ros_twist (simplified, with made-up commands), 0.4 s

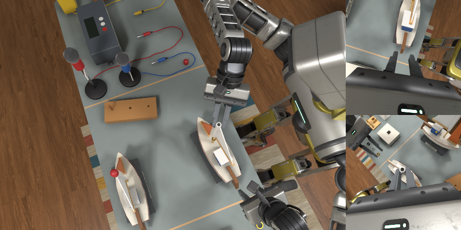R 364 -17 273, 30 56 -77, 89 -46 1, 14. L 324 176 157, 12 -49 -86, -97 -23 -1, 30. Base. Camera 513 203 1034, -4 -34 -94, -97 25 -5

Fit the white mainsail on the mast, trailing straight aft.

right_twist: {linear: {x: 0.000, y: 0.001, z: -0.090}, angular: {x: 0.00, y: 0.00, z: 0.00}}
right_gripper: {position: 0.000}
left_twist: {linear: {x: 0.000, y: 0.000, z: 0.000}, angular: {x: 0.00, y: 0.00, z: 0.00}}
left_gripper: {position: 0.030}
cmd_vel: {linear: {x: 0.000, y: 0.000}, angular: {z: 0.000}}
